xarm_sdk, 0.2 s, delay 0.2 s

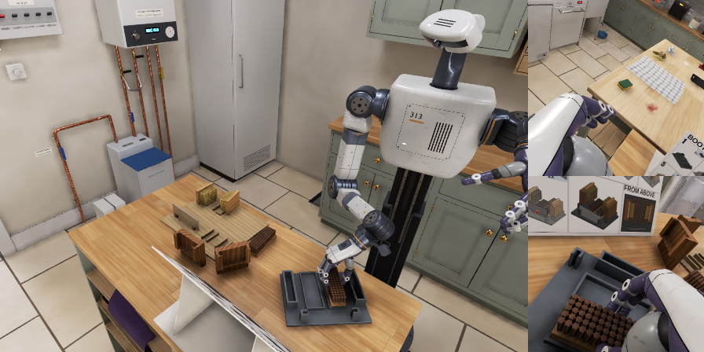R 476 -122 62, 24 5 -97, 52 -85 9, 36, tips 15 21 124, 24 71 125, 6 72 125, -10 43 56, -22 41 51. L 506 140 494, 46 -68 -57, -76 -63 15, 96, tips 15 12 123, 21 -106 124, 4 -106 125, -13 -107 122, -28 -104 102. Base. Camera 1189 -3 867, -75 -40 -53, -49 87 3
right.set_servo_cartesian([476.0, -122.0, 62.1, 174.8, -13.1, 32.8])
right.set_gripper_position(315)
right.move_thumb(15.0, 20.9, 124.3)
right.move_index(23.6, 71.4, 125.3)
right.move_middle(6.1, 71.6, 125.1)
right.move_ring(-10.2, 42.9, 55.7)
right.move_little(-21.9, 41.5, 50.9)
left.set_servo_cartesian([505.7, 140.2, 494.2, 165.4, -54.0, -38.4])
left.set_gripper_position(850)
left.move_thumb(15.0, 12.0, 123.1)
left.move_index(21.1, -105.7, 124.2)
left.move_middle(4.0, -106.3, 125.3)
left.move_ring(-12.6, -106.9, 121.6)
left.move_little(-28.2, -104.4, 102.2)
base.move(0.0, 0.0, 0.0)

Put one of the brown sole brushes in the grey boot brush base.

right.set_servo_cartesian([474.2, -123.4, 52.7, 174.8, -15.9, 32.8])
right.set_gripper_position(185)
right.move_thumb(17.0, 46.0, 117.3)
right.move_index(22.3, 58.6, 122.4)
right.move_middle(5.7, 59.7, 121.3)
right.move_ring(-10.4, 43.1, 55.3)
right.move_little(-21.5, 41.5, 51.0)
left.set_servo_cartesian([505.2, 140.2, 494.2, 165.5, -54.0, -38.4])
left.move_index(21.1, -105.6, 124.2)
left.move_middle(4.0, -106.2, 125.3)
base.move(0.0, 0.1, 0.0)
